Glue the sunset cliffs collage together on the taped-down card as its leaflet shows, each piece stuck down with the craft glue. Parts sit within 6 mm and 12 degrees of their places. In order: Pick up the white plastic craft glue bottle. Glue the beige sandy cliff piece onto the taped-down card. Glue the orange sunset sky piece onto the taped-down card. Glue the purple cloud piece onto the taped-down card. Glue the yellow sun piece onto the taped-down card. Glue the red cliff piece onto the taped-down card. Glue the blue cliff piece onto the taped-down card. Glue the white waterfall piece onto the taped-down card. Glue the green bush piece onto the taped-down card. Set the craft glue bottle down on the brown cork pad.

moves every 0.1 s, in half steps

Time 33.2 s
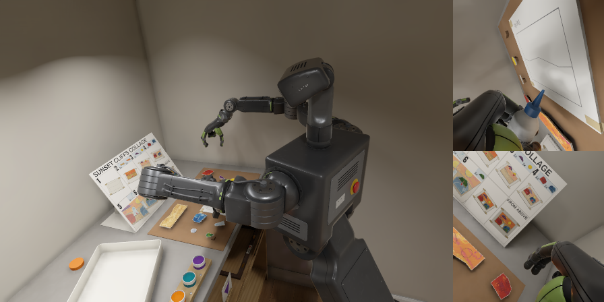C526 R478647569500600500402500519062t515508624i524585625m506585625r490540566l479539560e573598538 L462679514431543558431484430005t515467623i521445625m504448624r488447622l473440609e447605418

hold
L502496499
hold
Lt499493499r500503498l501501500
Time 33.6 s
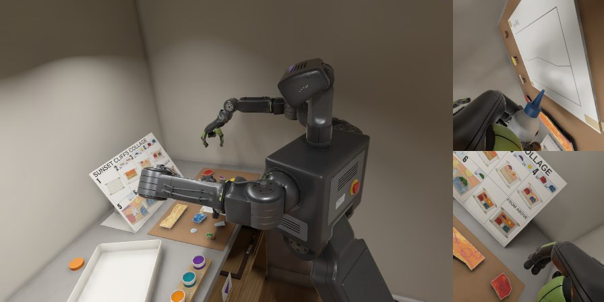C526 R478647569500600500402500519062t515508624i524585625m506585625r490540566l479539560e572599538 L462679514431542558431483430005t515467623i521445625m504448624r488447622l473440609e447606418

hold
hold
L502498499
Lt499491498i500504499r500501499
L500498498
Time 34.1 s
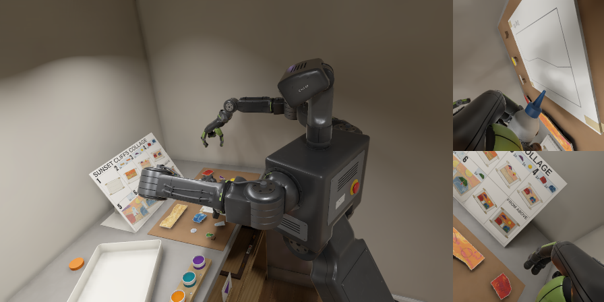C526 R478647569500600500402500519062t515508624i524585625m506585625r490540566l479539560e572599538 L462679514431542558431483430006t515468624i521445625m504448624r487447621l474440609e447606418

hold
R506498500 L504498501 B500501501
R517498506500502500500 L512498509500502500500 B500502504
R528496513500504500500 L520496517500504500500 B501505508
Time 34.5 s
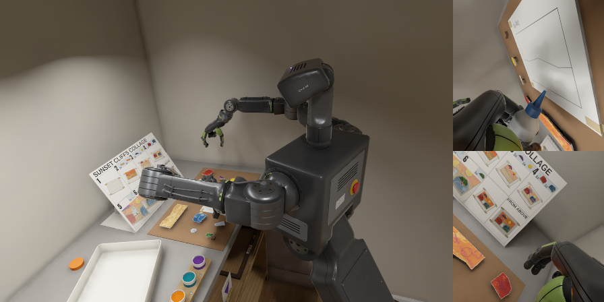C526 R479647570500600500402500519062t515508624i524585625m506585625r490540566l479539560e573599539 L462679514431542558431483430006t515468624i521444625m504448624r487447621l474440609e447606418

R538496520500506500500 L529496524500506500500 B501507512
R547498526500506500500 L536498530500506500500 B501509516
R556498531500508500500 L541498533500508500500 B501511519
R564496534500508498500 L546496538500508500500e522504545 B501512520
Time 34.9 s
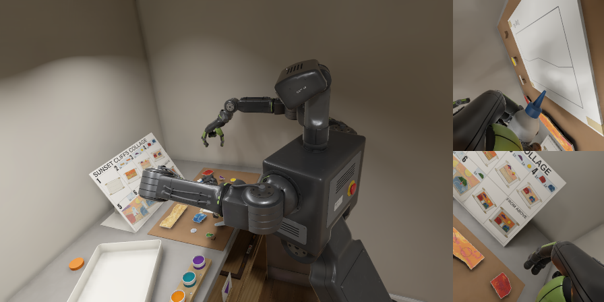C526 R479647570499600500402499519062t515508624i524585625m506585625r490540566l479539560e573599539 L462679515431542558431483430006t515468624i521444625m504448624r487447621l474440609e447607417

R564496534500508498500 L548498539500508500500t500492498r500501500l499501499e523504547 B501512520
R564496534500508500500 L548498539500508500500e524504543 B501511520
R560498533500508500500 L542498537500508500500e525502541 B501511519
R552496530500506500500 L537496532502508500500e520502534 B501510517
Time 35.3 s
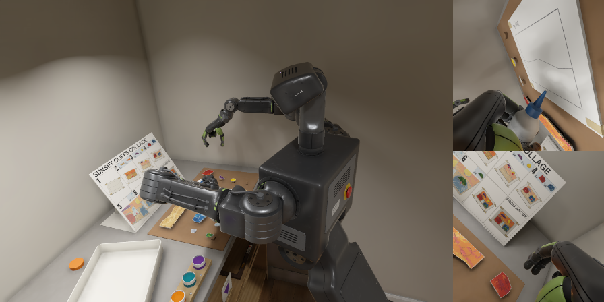C526 R479647570499600500402500519062t515508624i524585625m506585625r490540566l479539560e573600539 L462679514431542558431483430006t515468624i521444625m504448624r487447621l473440608e448607416

R542496523500506500500 L531496524502506500500 B501508514
R530496514 L523498516500504498500 B501506510
R517498506 L514498510 B501503506
R508498502
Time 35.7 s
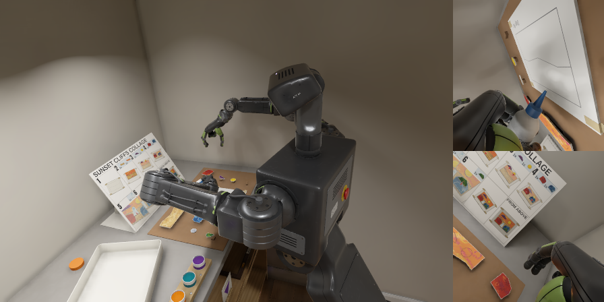C526 R478647569499600500402500519062t515508624i524585625m506585625r490540566l479539560e572600538 L462679514431542558431484430006t515468624i521444625m504448624r487447621l473440608e449608415

hold
hold
hold
hold
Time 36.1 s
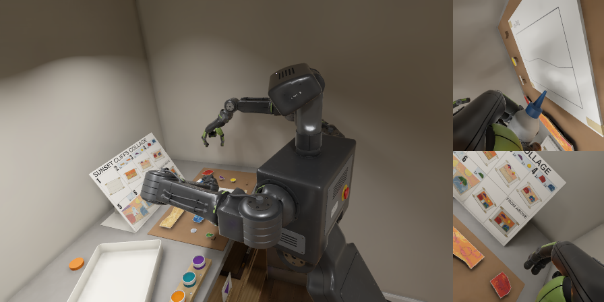C526 R479647570499600499402500519062t515508624i524585625m506585625r490540566l479539560e573600538 L462679515431542558431483430006t515468624i521444625m504448624r487447621l473440608e449608415

hold
hold
hold
L497510495e497524495
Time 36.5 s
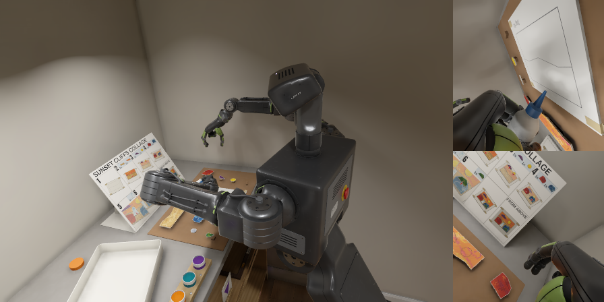C526 R479647570499600499402500519062t515508624i524585625m506585625r490540566l479539560e572600538 L462679514431543558431484430006t515468624i521444625m504448624r487447621l473440608e449608415

L494522492e492542484
L494526492e494544484
L495518495e500534494
L499514496e502520500
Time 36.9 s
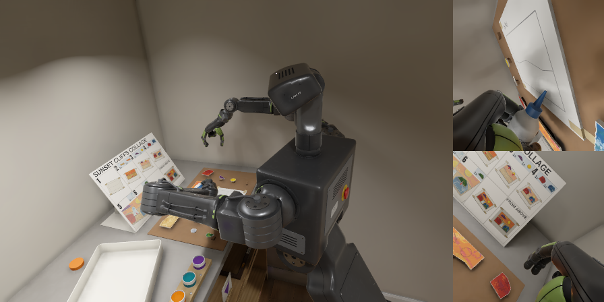C526 R479647570499600499402500519062t515508624i524585625m506585625r490540566l479539560e572600538 L461685514431543558431484430006t515468624i521444625m504448624r487447621l473440608e448616412

L500500500e500508498
L506496510e506512508
L511498521
L516500529
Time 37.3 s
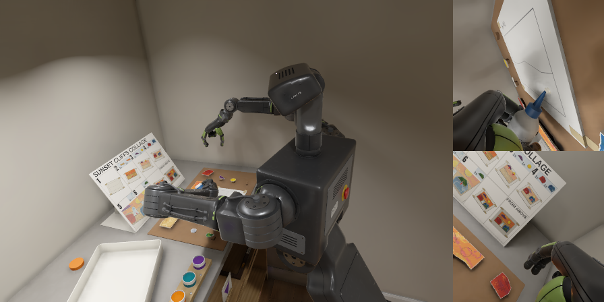C526 R479647570499600499402500519062t515508624i524585625m506585625r490540566l479539560e573600538 L462685516431543558431484430006t515468624i521445625m504448624r487446621l473439608e449618414

L513496532
L513496532l501501500
L515496531
L515498531
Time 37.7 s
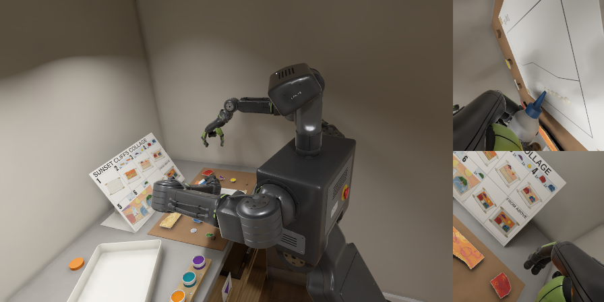C526 R479647570499600499402500519062t515508624i524585625m506585625r490540566l479539560e572600538 L464685523431542558431484430006t515468624i521445625m504448624r487446621l473439609e453619420

L515498531
L513498530
L513498530e523518522
L513498530e524526520
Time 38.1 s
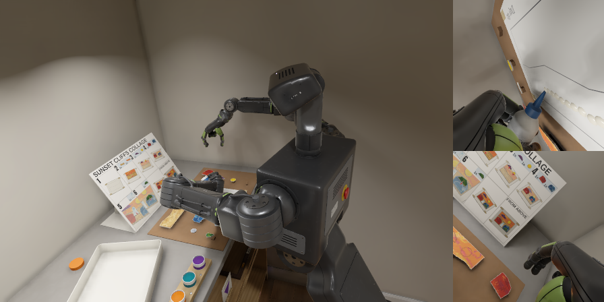C526 R479647570499600499402500519062t515508624i524585625m506585625r490540566l479539560e572600538 L467685530431542558431484430006t515467624i521445625m504448624r487446621l473439609e458621426

L513498530500500500500e525528516
L514496528e525526516
L513496524e522524512
L516490510e513514507
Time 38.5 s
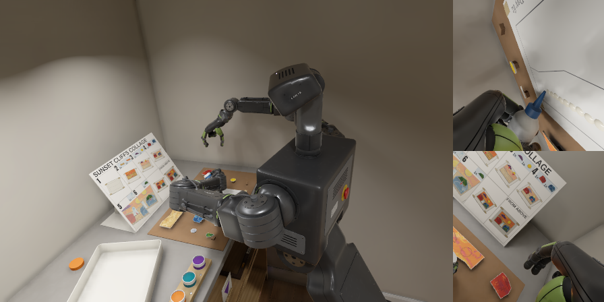C526 R479647570499600499402500519062t515508624i524585625m506585625r490540566l479539560e572600538 L470685538431543558431484430006t515467624i521445625m504448624r487446621l473439609e463626429

L518482494e500504498
L531486485e498512493
L540492481e502524492
L544498480e506532493
